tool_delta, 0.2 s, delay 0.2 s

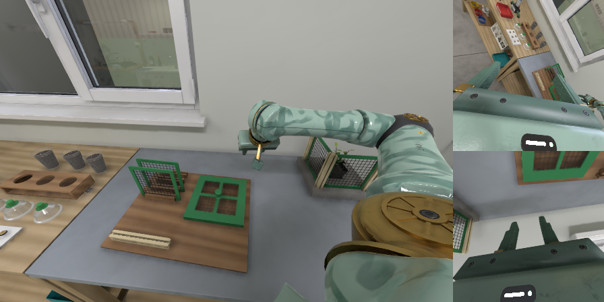R 88 324 457, -3 82 57, -100 0 -5, 43. L -403 98 -187, -40 50 77, 66 -42 62, 110. Base. Head -42 35. Camera 523, 0 58 82, 100 0 0

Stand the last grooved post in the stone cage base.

R542572495480500472503 L500500500 B500500500
